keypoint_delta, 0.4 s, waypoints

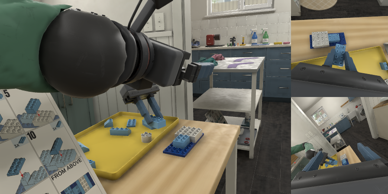R 50 39 424, 55 12 83, 76 33 -55, 110. L 9 236 685, 39 77 -50, -78 -1 -63, 30. Base. Camera 314, -2 24 97, 100 7 0

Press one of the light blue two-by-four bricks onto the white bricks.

R500500500500500500500500500 L566513475564499552507499523 B500500500
